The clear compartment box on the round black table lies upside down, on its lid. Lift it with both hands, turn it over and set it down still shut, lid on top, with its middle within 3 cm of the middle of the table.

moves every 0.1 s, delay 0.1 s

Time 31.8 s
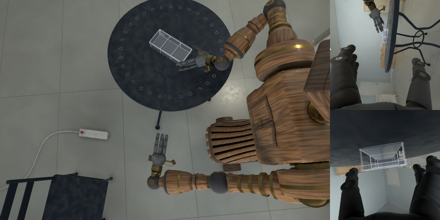C576 R533780405425545548443492418126t500424645i523597634m500574647r477597634e635721430 L496791283517500599500600500126t500576645i523426646m500425646r477426647e561750229

R504474498511500514500
R503477498509500513500i500502498r500502498 L501500500
R502482499507500510500
R501490500505500506500i500501499r500501499
R499497500
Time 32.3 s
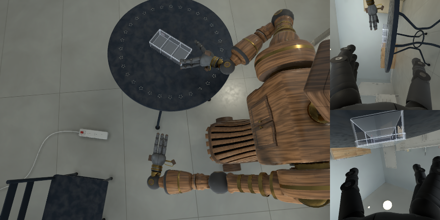C576 R534769404418521553444493417126t500425645i523602630m500574647r477602630e646728422 L496791283517500599500600500126t500576645i523426646m500425646r477426647e562751230

R499499500
hold
hold
hold
L500499500
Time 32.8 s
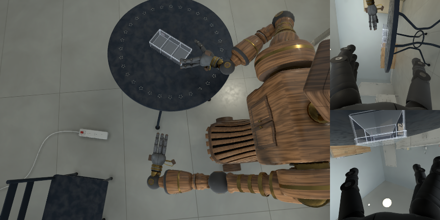C576 R534769404418521553444493417126t500425645i523603629m500574647r477603629e647728422 L496791284517500598500600500126t500576645i523426646m500425646r477426647e562751230

L499500499
hold
R500500500
hold
hold
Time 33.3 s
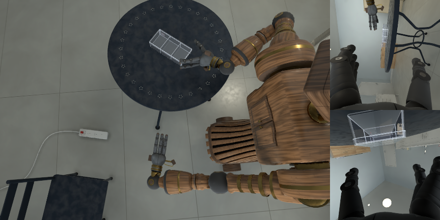C576 R534769404418521553445493417126t500425645i523603629m500574647r477603629e647729421 L496791283517500599500600500126t500576645i523426646m500425646r477426647e562751230

L500500500
hold
hold
hold
R501499500 L501499501
